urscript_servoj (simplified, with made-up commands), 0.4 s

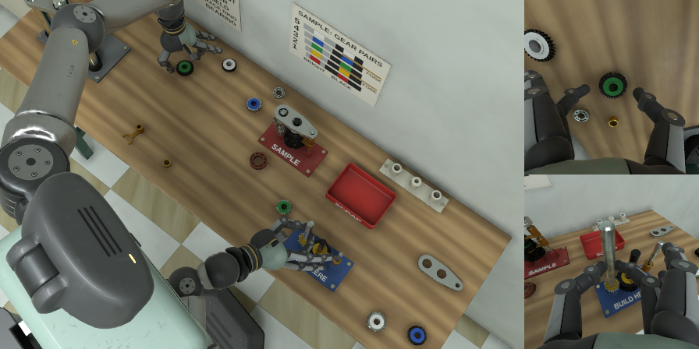R joints -16 1 -56 112 71 -17 71, 439 -48 147, 89 -17 -42, -18 -98 4, 9, tips 0 -16 144, 23 78 145, 0 10 147, -23 81 144. L joints 71 51 -106 45 -60 18 78, 531 546 39, -2 -10 -99, -98 18 0, 65, tips 0 42 145, 23 -99 132, 0 -40 147, -23 -103 129. Torso joints 875. Base. Camera 154 -229 1448, 22 26 -94, 76 -65 0
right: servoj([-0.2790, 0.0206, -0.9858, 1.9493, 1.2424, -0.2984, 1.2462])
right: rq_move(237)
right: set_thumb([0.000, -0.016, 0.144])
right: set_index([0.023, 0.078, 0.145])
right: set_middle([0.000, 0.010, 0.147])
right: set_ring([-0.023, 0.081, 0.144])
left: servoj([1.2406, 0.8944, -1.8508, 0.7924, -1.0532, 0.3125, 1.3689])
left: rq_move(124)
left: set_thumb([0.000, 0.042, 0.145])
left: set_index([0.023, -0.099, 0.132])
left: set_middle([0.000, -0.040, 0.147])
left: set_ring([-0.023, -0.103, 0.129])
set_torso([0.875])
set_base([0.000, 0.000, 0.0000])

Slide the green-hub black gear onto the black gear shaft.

right: servoj([-0.2784, 0.0252, -0.9793, 1.9171, 1.2260, -0.2919, 1.2835])
right: rq_move(255)
right: set_thumb([0.000, -0.001, 0.138])
right: set_middle([0.000, -0.013, 0.135])
left: servoj([1.2167, 0.8724, -1.8531, 0.7535, -1.0349, 0.3271, 1.3615])
left: rq_move(141)
left: set_thumb([0.000, 0.037, 0.145])
left: set_index([0.023, -0.103, 0.129])
left: set_middle([0.000, -0.035, 0.147])
left: set_ring([-0.023, -0.102, 0.129])
set_base([0.000, 0.000, -0.0004])
